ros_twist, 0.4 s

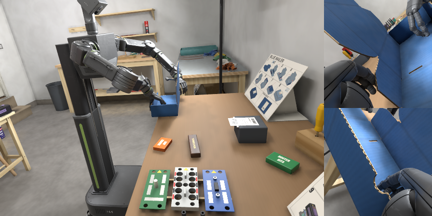R 373 -20 879, -10 -4 -99, 89 45 -11, 67, tips 13 3 106, 18 82 106, 2 83 104, -10 79 102, -23 80 90. L 518 197 898, 14 -38 -91, -31 86 -40, 43, tips 13 -11 105, 18 -67 106, 3 -67 105, -10 -67 103, -23 -69 92. Base. Camera 619 -1187 1360, -16 91 -38, 99 14 -10

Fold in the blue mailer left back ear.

right_twist: {linear: {x: 0.000, y: 0.000, z: 0.000}, angular: {x: 0.00, y: 0.00, z: 0.00}}
right_gripper: {position: 0.065}
right_thumb: {thumb_x: 0.000, thumb_y: 0.000, thumb_z: 0.000}
right_index: {index_x: 0.000, index_y: 0.000, index_z: 0.000}
right_middle: {middle_x: 0.000, middle_y: 0.000, middle_z: 0.000}
right_ring: {ring_x: 0.000, ring_y: 0.000, ring_z: 0.000}
right_little: {little_x: 0.000, little_y: 0.000, little_z: 0.000}
left_twist: {linear: {x: 0.004, y: 0.000, z: -0.001}, angular: {x: 0.00, y: 0.00, z: 0.00}}
left_gripper: {position: 0.043}
left_thumb: {thumb_x: 0.000, thumb_y: 0.000, thumb_z: 0.000}
left_index: {index_x: 0.000, index_y: 0.000, index_z: 0.000}
left_middle: {middle_x: 0.000, middle_y: 0.000, middle_z: 0.000}
left_ring: {ring_x: 0.000, ring_y: 0.000, ring_z: 0.000}
left_little: {little_x: 0.000, little_y: 0.000, little_z: 0.000}
cmd_vel: {linear: {x: 0.000, y: 0.000}, angular: {z: 0.000}}
